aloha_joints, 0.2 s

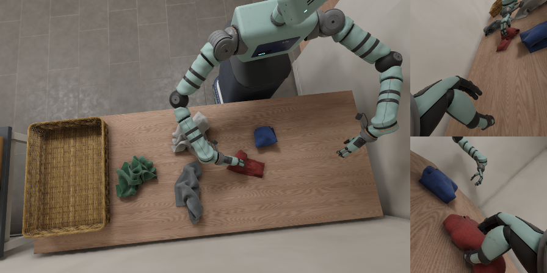R joints 40 60 -39 79 145 -50 -65, 565 -248 25, 22 42 -88, 42 78 47, 38, tips 13 13 105, 18 65 106, 4 62 105. L joints 72 63 -52 83 114 -70 0, 608 226 151, 0 0 -100, -64 77 0, 46, tips 13 -10 105, 18 -69 106, 3 -69 106. Torso joints 211. Base. Camera 620 -420 1186, -19 3 -98, 22 98 -1
[1.261, 1.099, -0.916, 1.448, 1.993, -1.225, 0.006, 0.57, 0.013, -0.010, 0.105, 0.018, -0.069, 0.106, 0.003, -0.069, 0.106, 0.706, 1.046, -0.679, 1.372, 2.538, -0.872, -1.140, 0.47, 0.013, 0.013, 0.105, 0.018, 0.065, 0.106, 0.004, 0.062, 0.105, 0.211, 0.000, 0.000, 0.000]

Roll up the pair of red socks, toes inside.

[1.263, 1.100, -0.915, 1.449, 1.995, -1.227, 0.007, 0.57, 0.013, -0.010, 0.104, 0.018, -0.069, 0.106, 0.003, -0.069, 0.105, 0.682, 1.024, -0.634, 1.367, 2.525, -0.892, -1.143, 0.37, 0.013, 0.016, 0.105, 0.018, 0.059, 0.106, 0.004, 0.058, 0.105, 0.211, 0.000, 0.000, 0.000]
